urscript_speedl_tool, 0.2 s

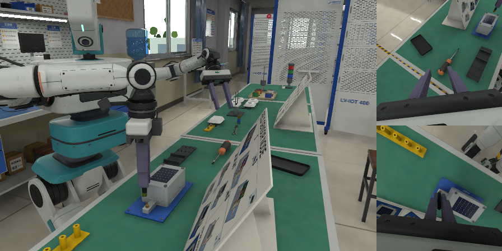R -107 329 612, -1 100 -1, 3 1 100, 11. L 152 256 1130, 21 77 -60, -95 0 -32, 50. Base. Camera 427, 0 29 96, 100 -1 0

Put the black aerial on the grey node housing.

speedl(in_tool([-0.020, 0.021, 0.048, -0.02, -0.01, -0.13]), a=5) # right
rq_move(254) # right
speedl(in_tool([0.000, 0.000, 0.000, 0.00, 0.00, 0.00]), a=5) # left
rq_move(155) # left
set_base([0.000, 0.000, 0.00])
